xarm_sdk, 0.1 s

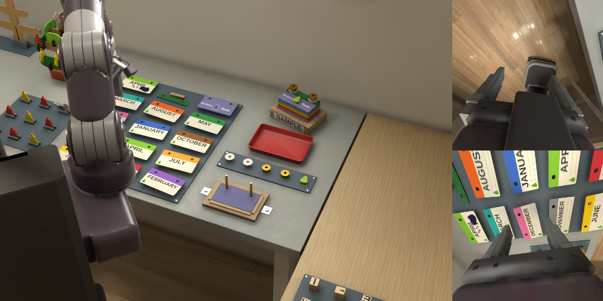R 478 -281 71, 0 0 -100, -74 67 0, 68. L 451 236 100, 0 0 -100, 0 -100 0, 94. Base. Camera -987 -96 1235, 69 -24 -69, -35 -94 -3
right.set_servo_cartesian([478.1, -281.3, 71.4, 179.9, -0.1, -132.4])
right.set_gripper_position(615)
left.set_servo_cartesian([450.9, 236.3, 100.0, -179.9, 0.1, 0.0])
left.set_gripper_position(850)
base.move(0.0, 0.0, 0.0)

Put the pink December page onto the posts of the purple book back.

right.set_servo_cartesian([490.5, -269.4, 51.4, 180.2, 0.5, -127.9])
left.set_servo_cartesian([450.7, 236.1, 100.0, -180.0, 0.1, 0.0])
base.move(0.0, 0.1, 0.0)
